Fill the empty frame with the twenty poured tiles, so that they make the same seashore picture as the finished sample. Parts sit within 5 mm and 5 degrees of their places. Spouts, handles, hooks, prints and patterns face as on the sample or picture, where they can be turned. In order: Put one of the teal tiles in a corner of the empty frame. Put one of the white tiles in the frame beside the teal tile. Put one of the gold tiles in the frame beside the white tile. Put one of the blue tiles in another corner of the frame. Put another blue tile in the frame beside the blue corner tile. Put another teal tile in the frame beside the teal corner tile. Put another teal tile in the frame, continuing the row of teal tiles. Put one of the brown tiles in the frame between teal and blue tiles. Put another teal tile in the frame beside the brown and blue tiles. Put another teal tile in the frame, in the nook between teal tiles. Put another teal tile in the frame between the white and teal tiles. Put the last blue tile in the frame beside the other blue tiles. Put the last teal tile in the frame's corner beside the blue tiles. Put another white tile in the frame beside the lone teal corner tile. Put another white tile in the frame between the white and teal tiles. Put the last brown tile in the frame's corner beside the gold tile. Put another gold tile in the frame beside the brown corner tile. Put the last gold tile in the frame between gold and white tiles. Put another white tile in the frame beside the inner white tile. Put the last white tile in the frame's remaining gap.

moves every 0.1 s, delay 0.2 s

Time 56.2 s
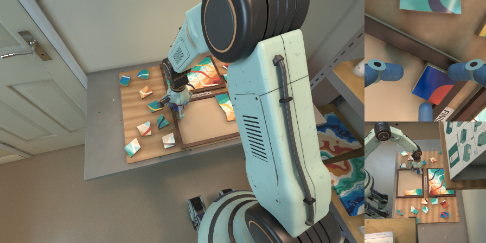C561 R497662357502600501480499598057t500464637i532519638m468519638e523531307

hold
hold
R492486501500502500500t500499501
R482474503500504500500
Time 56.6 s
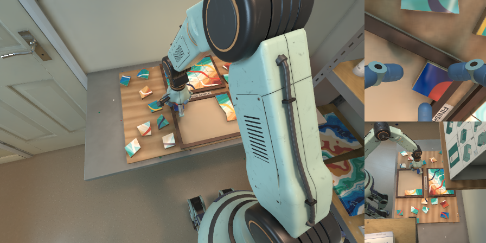C561 R497661357502600501480499598056t500464637i532518638m468518638e523531307

R465475505500507500500
R450485508499510500500
R439494510499513501500
R435499511500514501500
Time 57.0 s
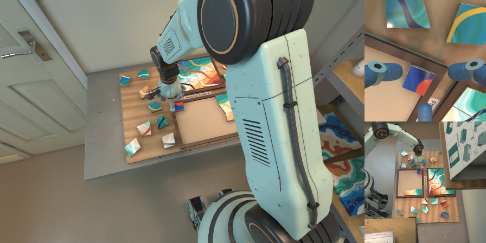C561 R486652359502600501488499599057t500463638i532518637m468518638e521529305

R438500510500513501500
R445500509500512501500
R459500507500509502500
R475500504501505501500
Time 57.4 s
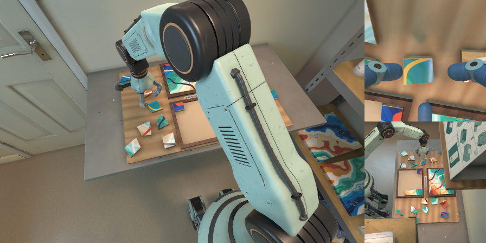C561 R459651363501600500508500600057t500463638i532518637m468518638e508540307

R489500502501502501500
hold
hold
hold
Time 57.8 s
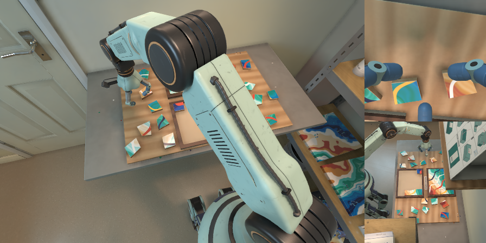C561 R450652365500600500515500599057t500463638i532518637m468518638e502547308

B501500500
B509500500
B524499500
B539499500
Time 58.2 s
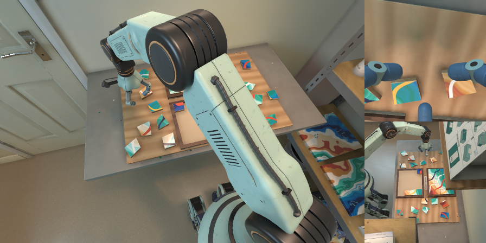C561 R450651365500600500515500599057t500463638i532518637m468518638e502546308

B549498501
B550498501
R500500500 B542498501
B529499500
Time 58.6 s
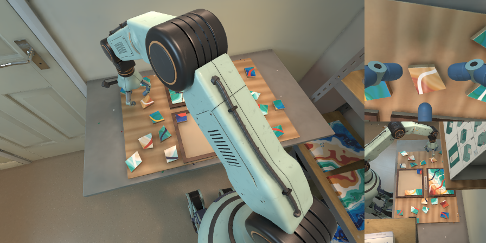C561 R450652364500600500515500599057t500463638i532518637m468518638e503546305

B512500500
hold
hold
hold
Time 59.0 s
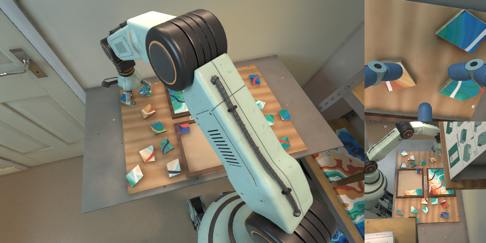C561 R450652364500600500515500599057t500463638i532518637m468518638e502546307

hold
hold
hold
hold
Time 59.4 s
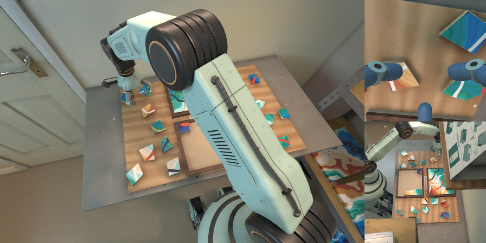C561 R450652365500600500515500599057t500463638i532518637m468518638e502546308

R493504503
R483509507
R470515512
R461518516
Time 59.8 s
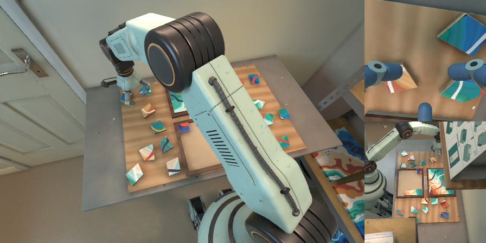C561 R448653366500600500515500599057t500463638i532518637m468518638e501548309

R467519513
R477517509500501501500
R489510505
hold
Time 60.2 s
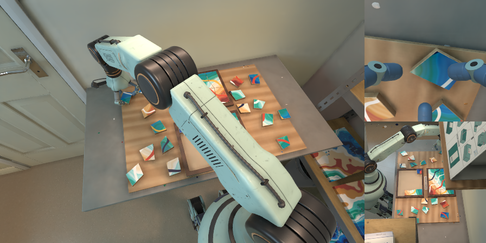C561 R434660371500600500515500599057t500463638i532518637m468518638e493566312

hold
hold
R500504499500499500500
R500507499500498499500
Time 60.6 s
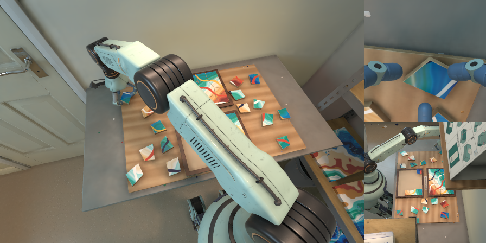C561 R432662372500600500516500599057t500463638i532518637m468518638e491571313

R500510499
R500510500500499500500
R500507500
hold
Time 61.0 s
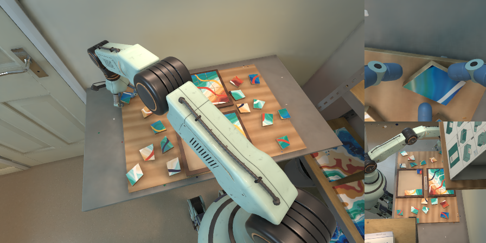C561 R432666371500600500514500599057t500463638i532518637m468518638e490573313

R500501500
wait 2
R500500501t500511495i489494495m511494495
R500501501t500503499i496498499m503498499
R500501501t500501499i497498496m503499496
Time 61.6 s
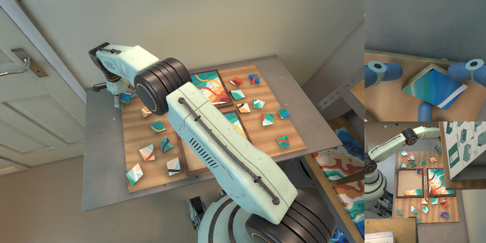C561 R432667371500600500513500599057t500463638i532518637m468518638e490574313

Rt500503499i501501500m499502500
Rt500500501i497499499m503500499
Rt500503499i493497498m507497498
Rt500503497i491495495m509495495
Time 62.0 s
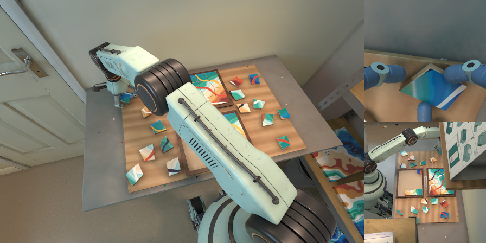C561 R432667372500600500513500599049t500468636i529516635m471516635e490574313

Rt500504497i491496495
hold
hold
hold
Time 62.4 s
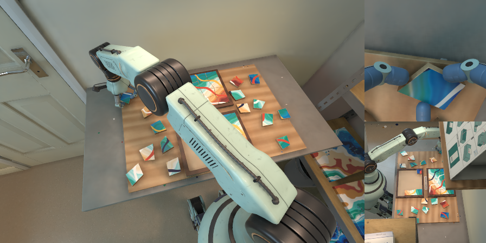C561 R432667372500600500513500599044t500472633i529513634m471513634e490575313

Rm509499497
hold
R500497500
R501492500
R506483496
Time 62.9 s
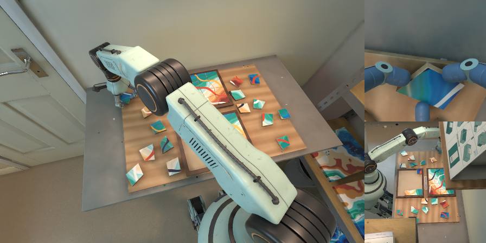C561 R432666372500600500513500599044t500473633i529513634m471513634e490574313

R513474490500498500500
R526476481500496500500
R539484472500494500500
R548492465500493500500
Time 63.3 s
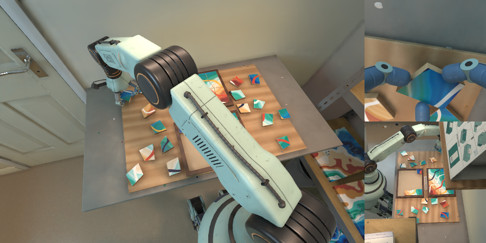C561 R438658367500600500510500599044t500473633i528513634m471513634e495559311

R553498460500492500500
R554501459499492499500
R554501460499492499500
R555501460499492499500
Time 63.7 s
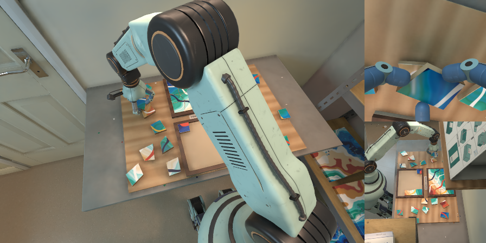C561 R460655352499600501499499600044t500473633i528513634m471513634e507536303

R554501460499492499500
R554502460499492499500
R554502460499492499500
R551504462499493499500
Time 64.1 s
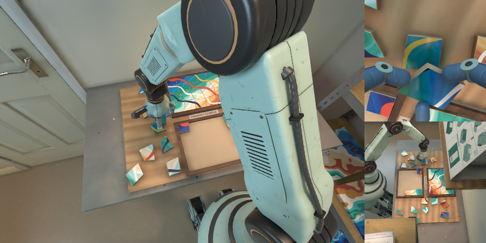C561 R481655337499600501488499599044t500473633i528513634m471513634e516525297

R548506465499493499500
R536508474499495499500
R522510483499497499500
R511508491500498499500
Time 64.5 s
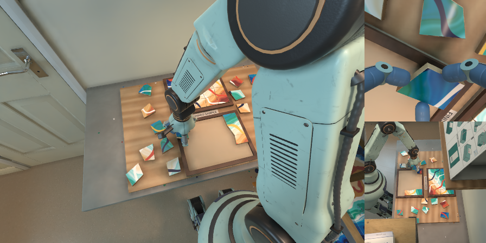C561 R502657321499600500478499598044t500473633i528513634m471513634e527517290

hold
hold
R500500500
hold
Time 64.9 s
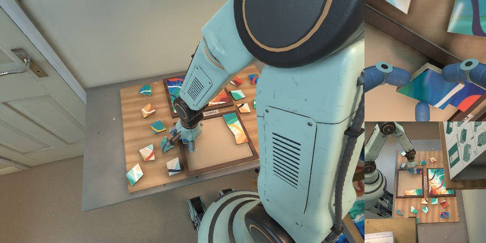C561 R506660318500600500475500597044t500473633i528513634m471513634e528516290

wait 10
R500501501501501500500
R500503501502502500500
R499505500502501500500
R499505500
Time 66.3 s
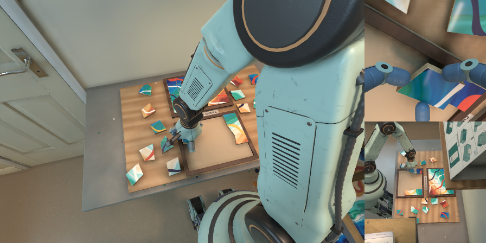C561 R506660318500600501477499597044t500473633i528513634m471513634e528517290

R500505500
R500505501
R499506501
R499506500
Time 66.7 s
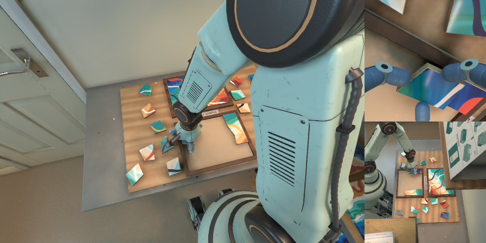C561 R506662318500600503477498597044t500473633i528513634m471513634e527518291

R499504500
hold
hold
hold
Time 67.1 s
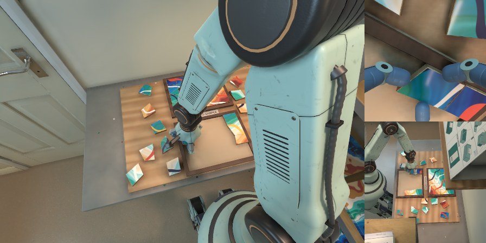C561 R506664318500600502477498597044t500473633i528512634m471513634e525519293

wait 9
Ri491498497m509498497
R500500499t500499500i493499498m508499498
Rt500497500i497501500m504501500
R500500499t500493503i501504502m499504502
R500500499t500493503i502505502m498504502
R500499499i502505502m498505502
R500497500m498504501
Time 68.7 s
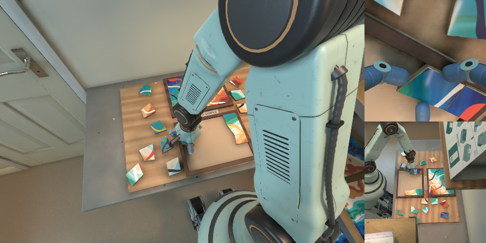C561 R506664318500600503477497597048t500469635i529514635m471514635e525519293

R500494500m499502500
R500492500
Ri500499500m500499500
hold
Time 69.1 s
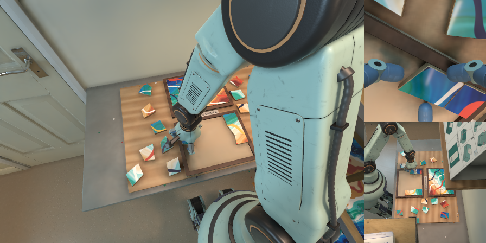C561 R506662318500600503477497597054t500465636i530518636m469518636e527518291

R500500500
hold
R499498500500501500500t500498503i504502505m497502505
R493490503500508500500t500496505
R485483507500516501500i503502504
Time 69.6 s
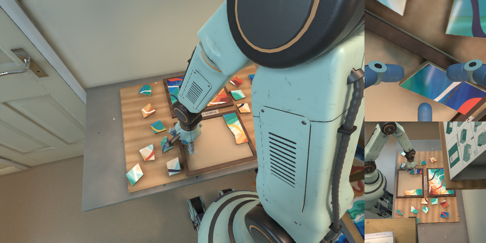C561 R506661318500600503477498597054t500465636i530517636m469517637e527517290

R473484512499529501500
R463490516499540501500
R457496519499546501500
R454500520499549501500
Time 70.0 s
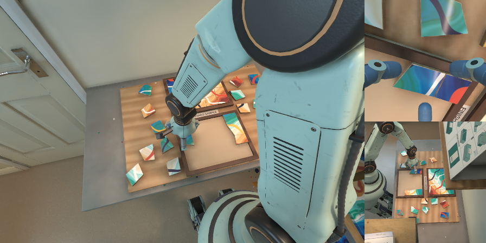C561 R499656321500600502502498600062t500461641i534520641m466519641e526516288

R455504519499549501500
R459508517499544501500
R469512514500534501500
R480514509500522500500
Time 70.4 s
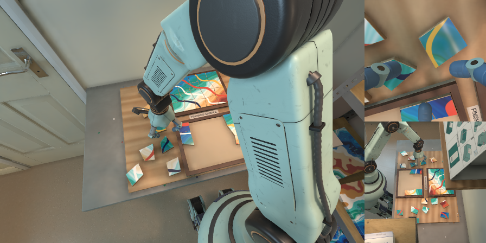C561 R478656330501600500573500569062t500461641i534520641m466519641e515524294

R490510504500511500500
hold
hold
R501500500500500501500
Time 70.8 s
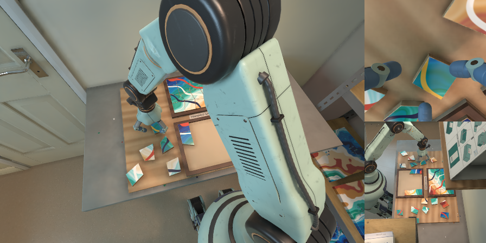C561 R470661333501600499589499546062t500461641i534520641m466519641e510529297

hold
hold
R500503500
R500507501
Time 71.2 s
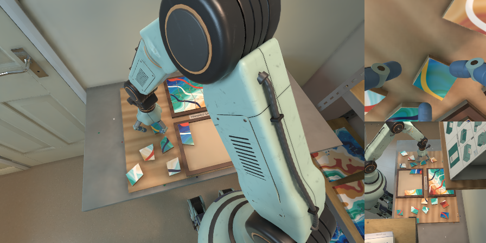C561 R470661333500600499589500545062t500461641i534520641m466519641e511529297

R500509501
R500509500
R500506500
R500504500
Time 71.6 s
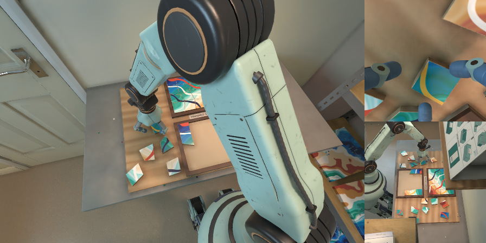C561 R470664333500600499589500546062t500461641i534520641m466519641e509531298

hold
hold
hold
Rt500505496i490494491m510494491
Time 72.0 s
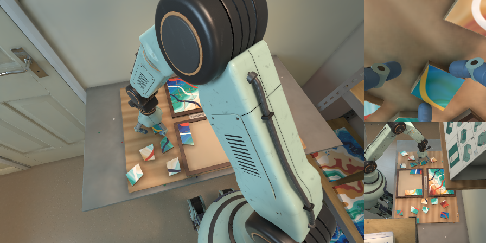C561 R470665333500600499589500546062t500461641i534520641m466519641e509531299

R501499501t500510493i494497496m506497496
Rt500506498i497498500m503498500
Rt500502500i494498501m506499501
Rt500502501i491496499m509496499
Ri491496497m509496497
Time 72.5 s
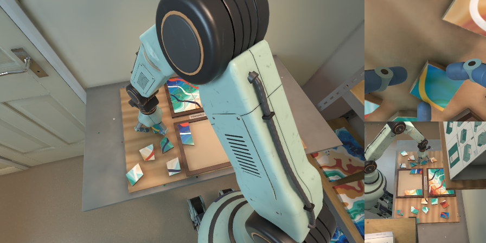C561 R470665333500600499589500546051t500469638i531517639m469517639e509531299

hold
Rt500501499
hold
hold
hold
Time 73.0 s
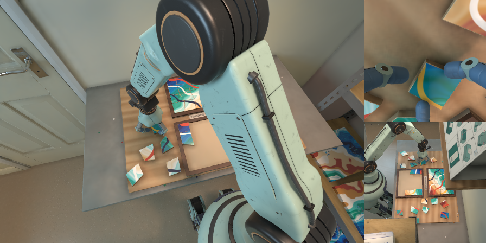C561 R470665333500600499589500546048t500471637i531514639m469514639e509531299

hold
R500496500
R502491500500501500500
R511482500500502500500
R523475502500503500500
R542479504500505500500
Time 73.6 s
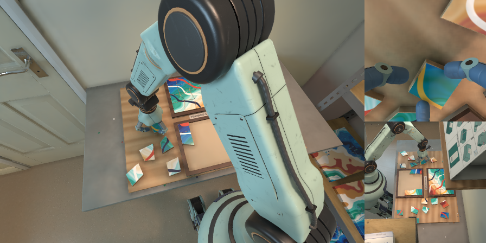C561 R472661333500600500590500544048t500471637i531514639m469514639e512528297

R557487506500508500500
R565494507500509499500
R565498507500509499500
R567500507500509499500
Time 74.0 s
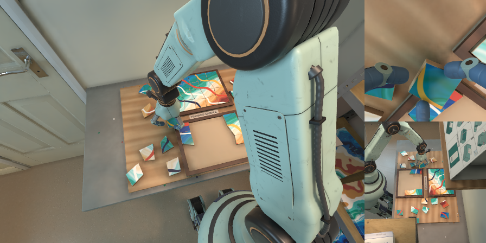C561 R494654336499600500594501535048t500471637i531514639m469514639e525520294

R566501507500509499500
R566504508500509499500
R562506507500509499500
R547508505500507499500
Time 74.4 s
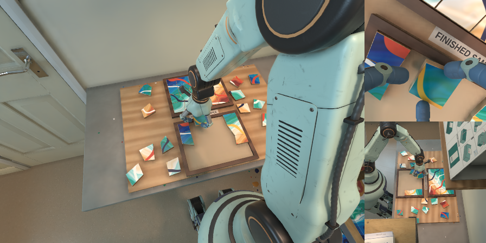C561 R523655339499600500598501522048t500471636i531514639m469514639e537517295

R532510504500504499500
R516507502
hold
hold
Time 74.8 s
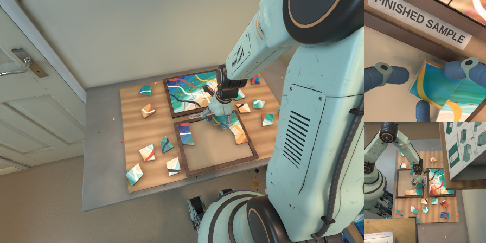C561 R538658341499600500599501515048t500471636i531514639m469514639e543519298

hold
hold
hold
hold
hold
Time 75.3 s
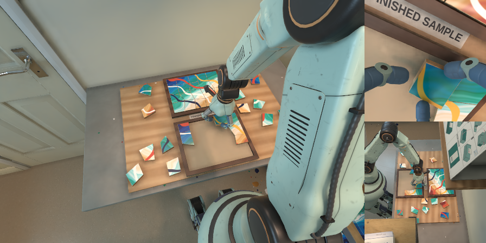C561 R538658341500600500599500515048t500471637i531514639m469514639e543519298

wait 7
R499501501500501500500
R499503501
R499505500
R500505500
R500505500
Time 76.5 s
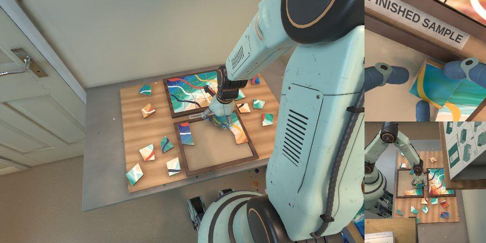C561 R538659341500600500599500514048t500471637i531514639m469514639e543519299

R501505501
R501506501
R501505501
R500503501
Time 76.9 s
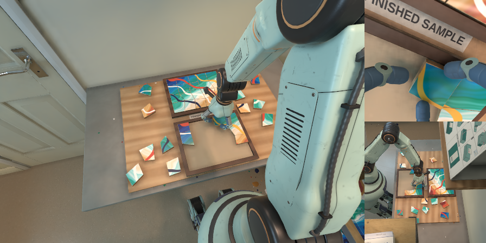C561 R538661341500600500599500514048t500471637i531514639m469514639e543520301

Ri491498497
hold
hold
hold
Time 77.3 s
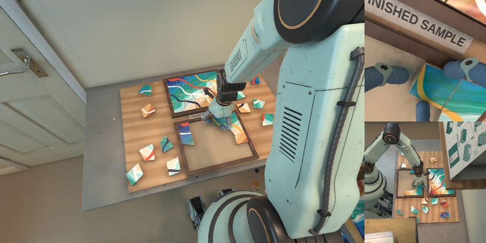C561 R538662341500600500599500514048t500471637i530514639m469514639e543521302

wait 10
R499501500t500499500i492499497m509499497
R498500500t500496502i497502499m504501499
Rt500493503i502504501m499504501
Rt500492504i503505502m498505502
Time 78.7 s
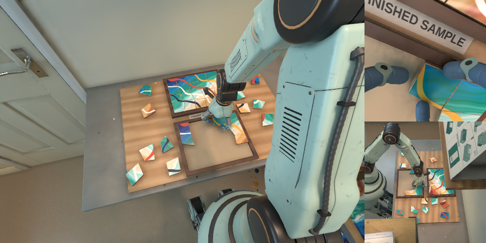C561 R538662341500600500599500514048t500471636i530514639m469514639e542521302

R500498500i504505502m497505501
R500496500i503503501m498502501
R500494500i501501500
R500493500t500499500
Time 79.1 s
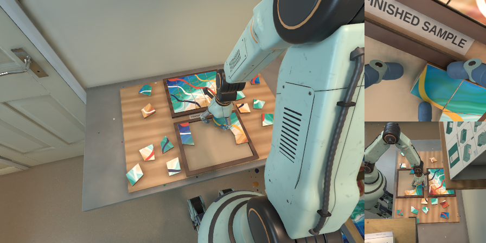C561 R537662341500600500599500514059t500463640i533518640m467519641e542521302

R500495500
hold
hold
hold
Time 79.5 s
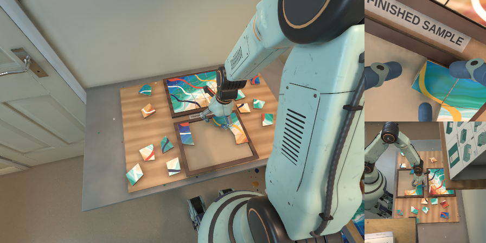C561 R537660341500600500599500514061t500462641i534520641m466520641e543520300

R509493501500506500500t500504496i497498496m504498495
R521487503500512500500t500504498i497498499m503498499
R539488507500522500500t500505498i494496498m506496498
R554493510500530500500t500501498i499499498m501499498
R562497512500535500500t500500501i498499499m502499499
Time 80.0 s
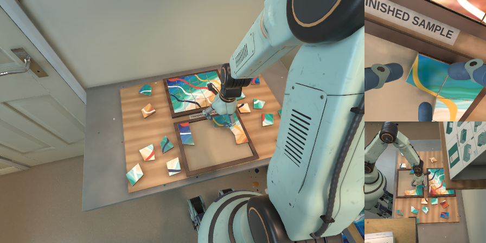C561 R544656342500600500600500501055t500465638i531518638m469518639e547518298

R564499512500537499500t500501501i496498498m504498498
R567500512500538499500t500499499i501501499m499501499
R566500512500538499500t500500499i500500499m500500499
R567500512500538499500t500503497i497498497m503498497
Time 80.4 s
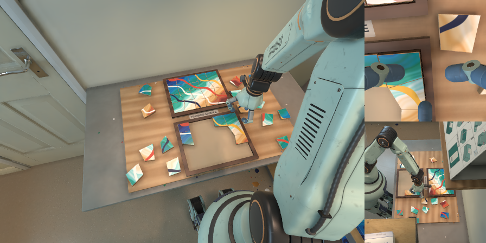C561 R567655347499600500590500457050t500466639i528516637m472516637e556519299

R566501513500538499500t500500499i502501500m498501500
R564505512500537499500t500499499m498501500
R560510511500534499500
R545516509500525499500m498501500
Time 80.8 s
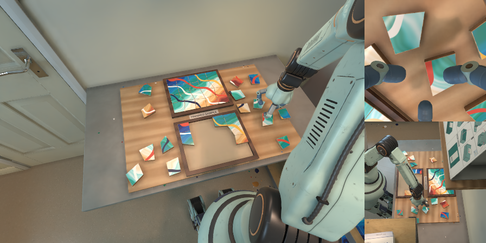C561 R599655353499600500547500412048t500467636i527516635m473516635e573526305

R529519506500517499500
R513513503500508499500
hold
hold
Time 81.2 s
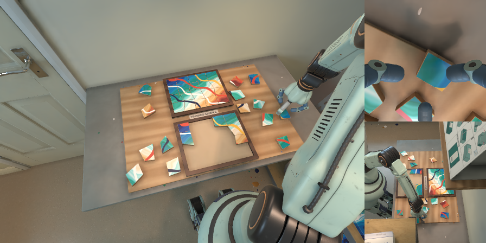C561 R615661356499600500516500401053t500465636i530517636m470517636e581533309

hold
R500503500
R500507500500501499500
R500509500
